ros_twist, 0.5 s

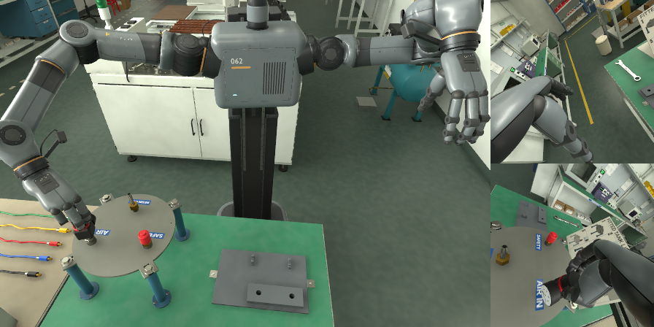R 527 -467 254, -1 0 -100, 68 73 0, 24, tips 15 26 123, 25 66 125, 6 67 124, -14 43 56. L 498 340 471, 0 0 -100, -100 0 0, 96, tips 17 13 122, 29 -106 123, 6 -107 125, -18 -107 121. Base. Camera 989 -85 802, -76 3 -65, 5 100 -1

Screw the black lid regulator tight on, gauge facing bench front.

right_twist: {linear: {x: 0.001, y: 0.002, z: 0.000}, angular: {x: 0.01, y: 0.00, z: -0.88}}
right_gripper: {position: 0.008}
right_thumb: {thumb_x: 0.003, thumb_y: 0.006, thumb_z: -0.004}
right_index: {index_x: 0.000, index_y: -0.002, index_z: 0.000}
right_middle: {middle_x: 0.000, middle_y: -0.002, middle_z: -0.001}
right_ring: {ring_x: 0.000, ring_y: 0.000, ring_z: 0.000}
left_twist: {linear: {x: 0.000, y: 0.000, z: 0.000}, angular: {x: 0.00, y: 0.00, z: 0.00}}
left_gripper: {position: 0.096}
left_thumb: {thumb_x: 0.000, thumb_y: 0.000, thumb_z: 0.000}
left_index: {index_x: 0.000, index_y: 0.000, index_z: 0.000}
left_middle: {middle_x: 0.000, middle_y: 0.000, middle_z: 0.000}
left_ring: {ring_x: 0.000, ring_y: 0.000, ring_z: 0.000}
cmd_vel: {linear: {x: 0.000, y: 0.000}, angular: {z: 0.000}}
